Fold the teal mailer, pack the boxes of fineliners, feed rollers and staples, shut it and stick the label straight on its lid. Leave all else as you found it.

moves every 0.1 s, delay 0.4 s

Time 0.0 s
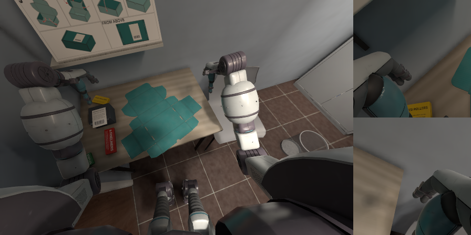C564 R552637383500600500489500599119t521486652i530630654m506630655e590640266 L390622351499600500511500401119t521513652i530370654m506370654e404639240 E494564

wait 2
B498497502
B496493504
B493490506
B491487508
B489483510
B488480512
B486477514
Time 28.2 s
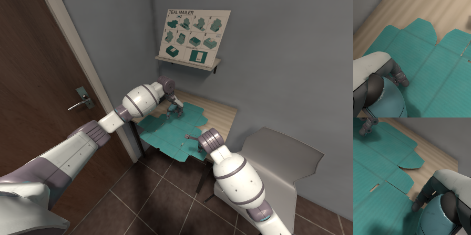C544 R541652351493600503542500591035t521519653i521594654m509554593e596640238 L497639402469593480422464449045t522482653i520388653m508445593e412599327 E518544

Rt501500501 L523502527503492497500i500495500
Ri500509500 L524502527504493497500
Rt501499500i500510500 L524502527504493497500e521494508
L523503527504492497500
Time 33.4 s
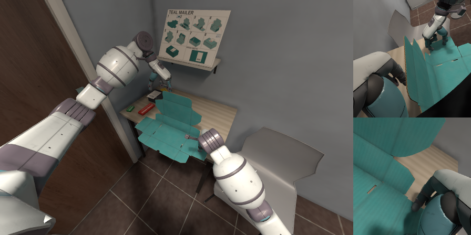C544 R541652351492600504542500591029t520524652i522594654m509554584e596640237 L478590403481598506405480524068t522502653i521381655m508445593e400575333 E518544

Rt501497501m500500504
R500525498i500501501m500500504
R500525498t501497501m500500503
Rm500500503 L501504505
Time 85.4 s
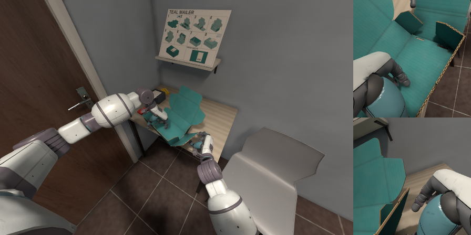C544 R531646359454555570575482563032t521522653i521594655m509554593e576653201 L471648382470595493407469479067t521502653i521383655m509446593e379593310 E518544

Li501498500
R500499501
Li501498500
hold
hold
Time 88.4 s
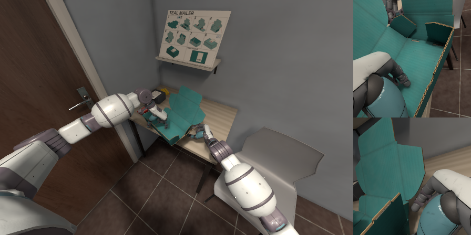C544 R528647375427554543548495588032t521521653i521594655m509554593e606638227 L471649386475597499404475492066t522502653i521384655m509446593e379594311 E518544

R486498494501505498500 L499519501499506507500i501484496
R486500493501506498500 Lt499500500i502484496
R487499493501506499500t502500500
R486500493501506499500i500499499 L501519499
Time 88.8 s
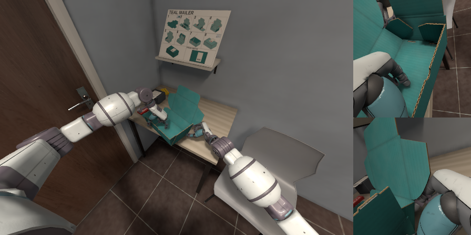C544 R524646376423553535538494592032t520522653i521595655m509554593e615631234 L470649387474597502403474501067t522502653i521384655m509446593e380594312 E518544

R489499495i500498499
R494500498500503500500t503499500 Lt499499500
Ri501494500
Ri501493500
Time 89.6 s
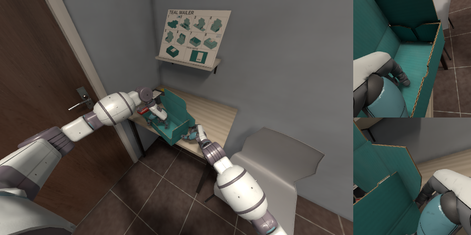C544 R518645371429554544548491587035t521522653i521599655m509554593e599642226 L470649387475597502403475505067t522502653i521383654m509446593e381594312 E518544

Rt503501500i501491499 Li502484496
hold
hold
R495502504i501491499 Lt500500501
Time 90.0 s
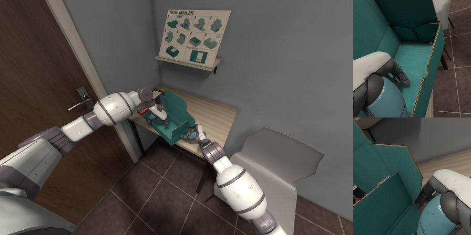C544 R517645372429555545548491587034t521521653i521596655m509554593e599642227 L470649387475597502403474505067t521502653i521383654m509446593e381594312 E518544

Rt504502499 Li503483497
hold
Rt504504500
Lt500498500
hold
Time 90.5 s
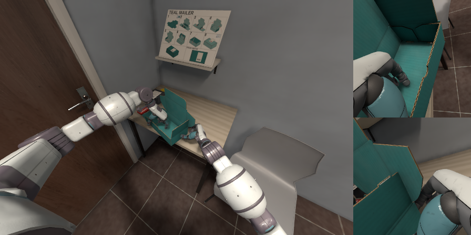C544 R517645372429555544548492587034t520520653i521595654m509554593e599642227 L470649387474597502403474505068t521503653i521383654m509446593e381594312 E518544

Rt505505500
Rt505501500i501496500
R495501505 Lt500499499
R496501506i501497500
R496501506500500500500t506501500 Li502483495
Rt507501501i501499501
Lt500501500i502482495
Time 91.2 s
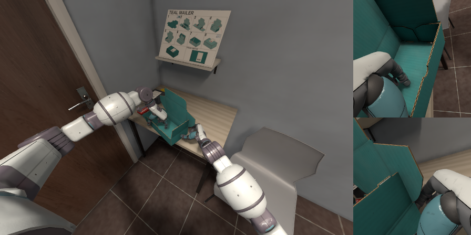C544 R517645372429555544548492587034t521520653i521595654m509554593e599642227 L470649387474597502403474505067t521502654i522383655m509446593e381594312 E518544

Ri501500500
Rt508502501
Ri500501499
R496503502501505501500
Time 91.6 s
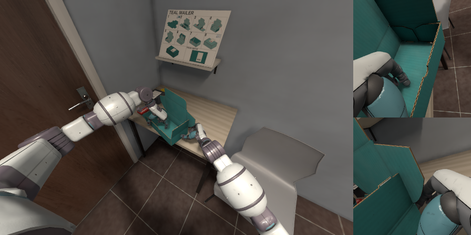C544 R517644373429555543547491588036t520518653i522594655m509554593e600641228 L470649387474597502403474505066t521501653i521383654m509446593e381594312 E518544

R496502499503512501500t509502500
R495502497504519501500i499501500
R494502497505522501500
R493502499505523502500t510502500
R493503500505524502500t512501500
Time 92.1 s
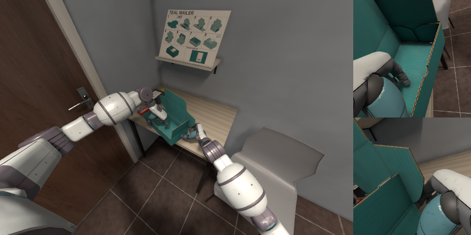C544 R517644372430554546549491587037t520518654i522596654m509554593e595644225 L470649387474597502403474505067t521502653i521383654m509446593e381594312 E518544

R492503500506524500500t513501500
R491502501508523497500t515501500
R491501501509521494500t515500501i500501500
R491499500510517490500t516498501 Li504485497
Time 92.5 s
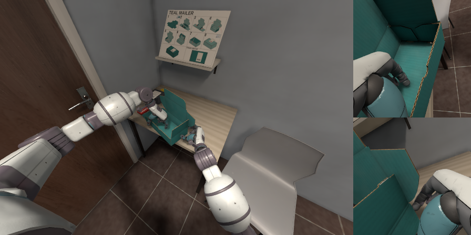C544 R518644370441551563567487573037t517519653i521597654m509554593e574653215 L470649388474597502404474504067t521502653i521383654m509446593e381594313 E518544

R491498499511515487500t515496501 Li505488498
R490497500512514486500t514494501 Li506492499
R490497500511512486500t513493501 Li506494498
R489497501511510486500t513492502 Li507495498
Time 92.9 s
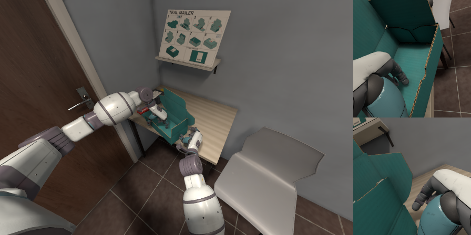C544 R518643368462546580583478552033t519522652i521597654m509554593e541656203 L470649387474597503403474504070t521502653i519377653m509446593e381594312 E518544

R491496501510508485500t512491502 Li507497499
R491497502508504483500t510491501 Li506500500
R490498503505500481500t511491501 Li506501501
R490498504504497480500t510490500 Li506502501
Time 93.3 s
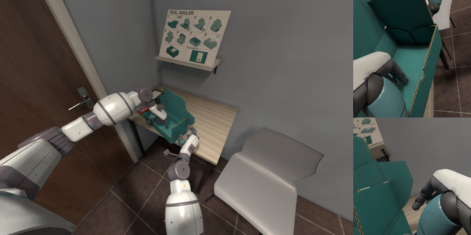C544 R517642366485539591583455533033t523523652i521598654m509554593e519652197 L470649388475597503403475504071t521502653i519374654m509446593e381594312 E518544

R491498503504496481500t509489500 Li506503502
R491499503503496481500t508488500 Li506504502
R491499503502496481500 Li506505503
R490500503500494481500t506489500 Li506506503
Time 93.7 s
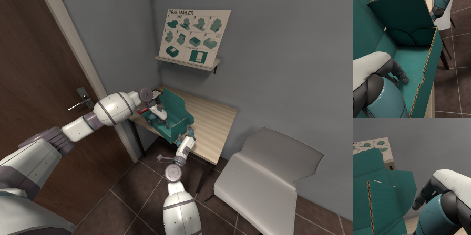C544 R515639365499532595570433523034t524522654i521598654m509554593e527654198 L471649387475597503403475504071t521502653i520375652m509446593e381594312 E518544

R491500504498493481500t506489500 Li506507503
R492500504497493481500t505491500 Li506508502
R492500504496493482500t504494500 Li506509502
R493501504496493482500t502497500 Li506510502
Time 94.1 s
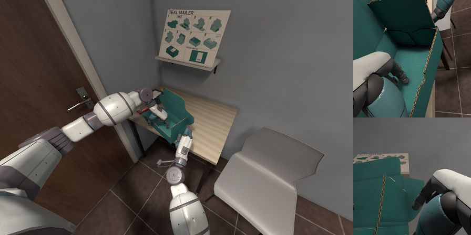C544 R512637364502528596544414524038t525518653i521598654m509554593e542656201 L471649387475597503403475504070t521502653i521376653m509446593e381594312 E518544

R493499504495492482500t497507500i501493500m500500499 Li506511503
R494499504493491483500t496521498i503482498m500500496 Li506512503
R494500505492490486500t497534495i504471494 Lt500500501i506513503
R496501504494493492500t497500500i500506500m500500501 Li506513503
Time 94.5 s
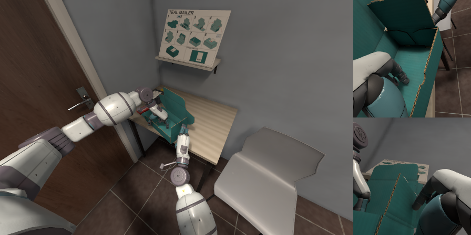C544 R510637365501531595521407530045t527511653i521598654m509554593e547656200 L471649387476597503403476504070t521502653i521377654m509446593e381594312 E518544

R497502503i498516502e471496496 Li506514503
R498503503499499499500t498482502i497524503 Li506515503
Rt499493501i499514501e500500501 Lt500498500i506516503
Ri500508500e497500500 Lt500498500i506517503
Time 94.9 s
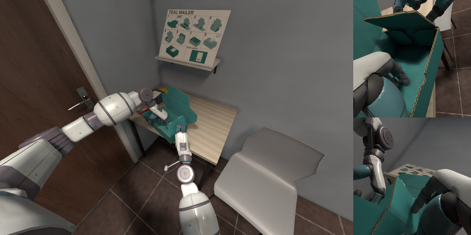C544 R507636366498539592495408539020t524529652i523584653m509554590e538656197 L471649387476597503403476503070t521503653i521378654m509446593e381594312 E518544

Rt500501500e498500500 Li506517502
Ri501500500e500500500 Lt500498500
Ri501498500e498500500 Li506518502
Ri501496500e498500500
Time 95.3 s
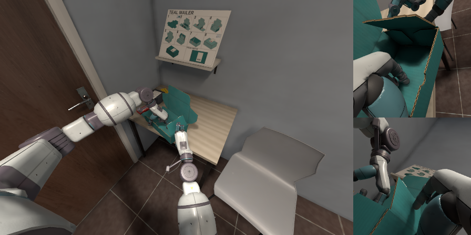C544 R507636366497541591491409541041t521517653i520603655m509554592e532655196 L472649387476597503403476503070t522503653i521379654m509446593e381594312 E518544

Ri501495500e497499500 Lt499498500i505519503
Ri501494500e497499500
Ri501494500e497500500 Li502509502
Ri501495500e497500500 Li501503501
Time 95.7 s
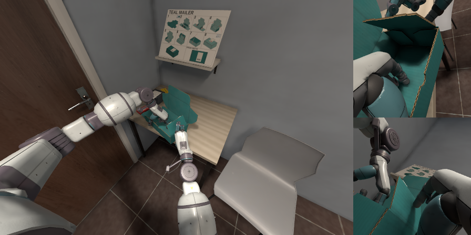C544 R507636366497541591491409541041t521518653i521605655m509554592e532655196 L472649387476597503403476503068t522502653i522381654m509446593e381594312 E518544

Ri501496500e497500500 Li500497501
Ri500497500e497499500 Li500492500
Ri500497500e497500500 Li499489499
Re497499500 Li498486499
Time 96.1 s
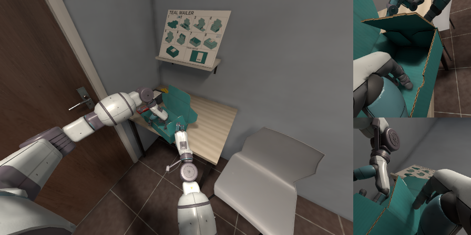C544 R507636366497541591491409541039t521518653i521600655m509554592e532655197 L471649387475597502403475504060t521502653i525396656m509446593e382594313 E518544

Re497500500 Li498484498
Re497499500 Lt499500500i497481498
Re497500500 Lt500501500i497479497
Re497500500 Li496477496
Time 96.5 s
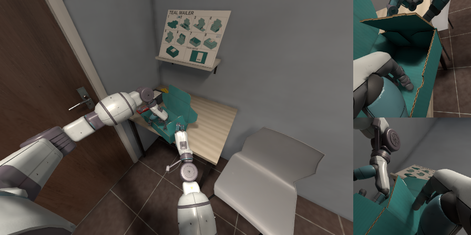C544 R507636366497541591491409541037t521518653i521598655m509554592e532655197 L471649387474597502404474505059t521501653i525397657m509446593e382594313 E518544

Ri501499500e497500500 Li496475495
Re497499500 Li495473494
Re497499500 Li495472494
Ri501500500e498500500 Li495470493
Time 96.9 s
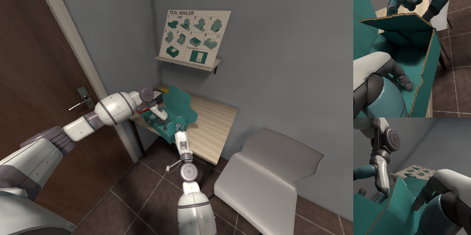C544 R507636366497541591491409541037t521518653i521597655m509554592e533655197 L471649387474596502404474506061t521501653i524395656m509446593e382594313 E518544

Re498500500 Li495469492
Re498500500 Li495468491
Ri501500500e497500500 Li494466490
Re497500500 Li494465489
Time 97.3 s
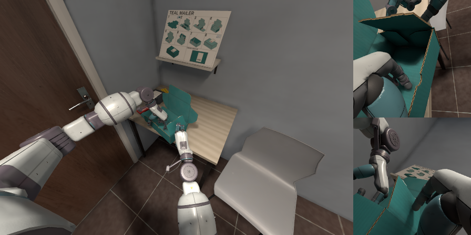C544 R507636366497541591491409541037t521518653i521597655m509554592e533655197 L470649387473596502404473506062t521502653i523392656m509446593e382594313 E518544

Re497500500 Li494464489
Ri500501500e498499500 Li495466488
Li497470489
Li500479491
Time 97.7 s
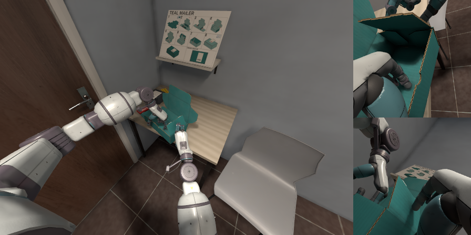C544 R507636366497541591491409541037t521518653i522597654m509554592e533655197 L470649387473596502404473507063t521502653i523391656m509446593e382594313 E518544

Li501491495
Li502494497
Li503498498
Ri500501501 Li504500499
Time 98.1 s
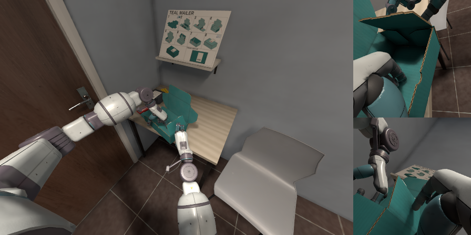C544 R507636366497541591491409541037t521518653i522597654m509554592e533655196 L470650387474597502404474506076t521502653i517365650m509446593e382594313 E518544

Li504501499
Li504504499
Li505508500
L498518499i505510503
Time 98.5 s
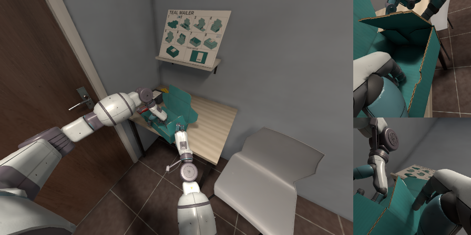C544 R507636366497541591491409541037t521518653i521598654m509554592e533655196 L470650387475597502403475506075t521502653i517366650m509446593e382594312 E518544

L498519499i505513505
L497521498i505516506
Ri500500499 L496522498i505518507
Ri501500499 L495523498i505520507
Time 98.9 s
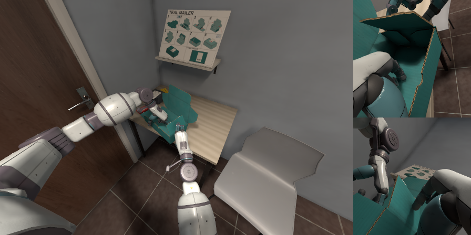C544 R507636366497541591491409541038t521518653i521599655m509554592e533655196 L471650387475597502403475505075t521502653i519367648m509446593e382594312 E518544

Ri501499499 L495524498i505522507
Lt500498500i505524506
Li506525506
Li506527505
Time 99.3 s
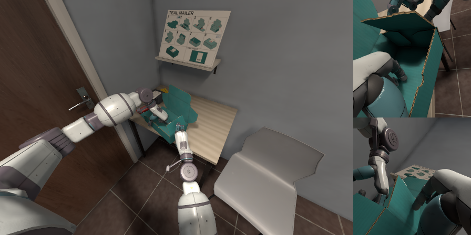C544 R507636366497541591491409541038t521518653i521599655m509554592e533655197 L472650387477597503403477505075t521503653i520370649m509446593e381595312 E518544

Li506528505
Li506529505
Ri500498501 L492525498i506531504
Lt499498501i506532504
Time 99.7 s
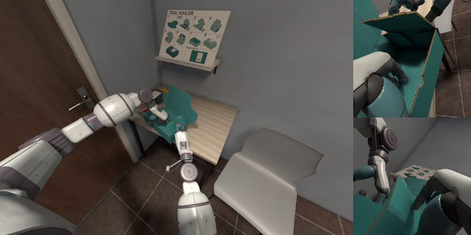C544 R507636366497541591491409541038t521518653i521599654m509554592e532655197 L472650387479598503402479504072t522502653i520373652m509446593e381595312 E518544

R499503505500500502500t500503500i500496500 Li506533503
R500505507501502506500t500504500 Lt499497501i506534503
R502507508502504509500t501514498i502487498m500500497 Li507536503
R504506506503506513500t502523496i503478496m500499496 Li506534502
R505505504504506516500t500498500i500501500m500500501 Lt499496501i505528501
R505505502505507517500i499509502 Li504523501
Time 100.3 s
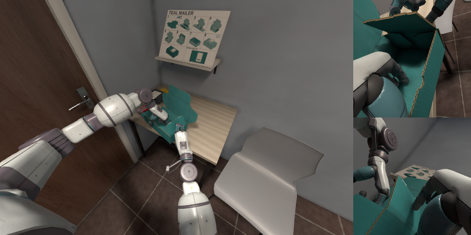C544 R507636366496541591492409540037t521519653i521597655m509554592e535655198 L473650388480598503402479504072t522503653i520375653m509446593e381595312 E518544

R506506503505507518500i498516502 Lt498495501i503520501
R506505503504508518500i499509501 Li502518501
R506505503504508518500t500498500e494500507 Lt498494501i502516501
R505505504503507518500t500499500i500499500e503499511 Li502514501
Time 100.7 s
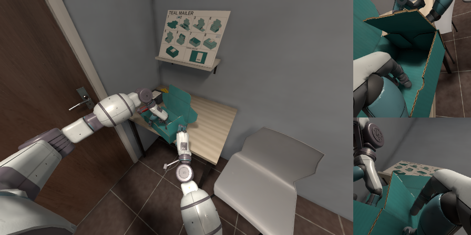C544 R508637368496536593511407536012t523535651i523582652m509554590e551656203 L472650387479598503402479504065t522504653i524390656m509446593e381595312 E518544

R507506506501506519500i500496500e510499515 Lt498494500i502513501
R508506507498505519500e511499516 Lt498494500i502512501
R507507507497505519500t502500501e508499514 Lt498495500i502511501
R507507507496505519500e497499508 L492526500i502509501
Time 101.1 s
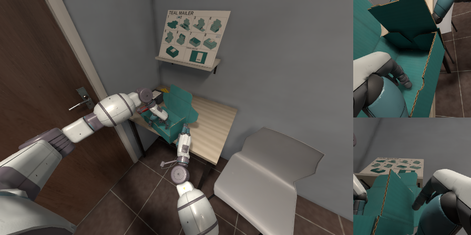C544 R512638367498528596540412526035t520521653i521599655m509554593e552656207 L472650387479598502402479504065t522503654i523390656m509446593e381595312 E518544

R507508507496504520500e495499507 Li501508501
R507507507497504520500t502500500e495500507 Lt498498500i501507501
R508507508497504519500e493500506 Li501506500
R508507509495502519500e497499506 Lt498499500i501505500
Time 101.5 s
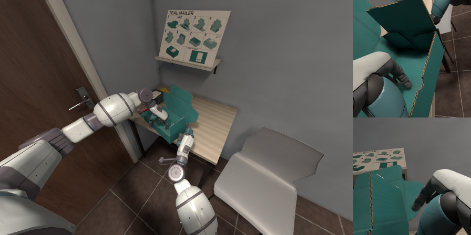C544 R515639368498528596561424524034t520521653i521595655m509554593e556656211 L472650387479598502402478505062t522500653i523389656m509446593e381595312 E518544

R509507511493499518500e510498510 L493525500t498500500i501504500
R509507513491495516500e529496516 Li501503501
R510508516490492515500e534495516 Li501502501
R511508517489490514500t502499500e530494513 Lt498500500i501501501
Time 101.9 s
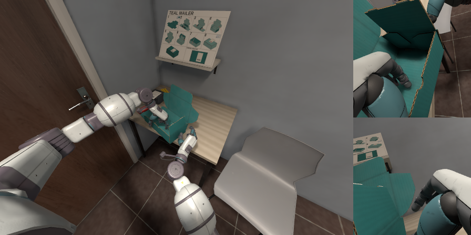C544 R518642369494531595580445523033t521521653i521595655m509554593e554655214 L472650387478598502403478505062t522500653i522389656m509446593e381595312 E518544

R510508517489489513500e526494510 Lt498501500i500500501
R510507517489489513500e528493512 L494525500499500511500i500499501
R509507517489488511500e530492513 Li500498501
R506505515491485506500e533490512
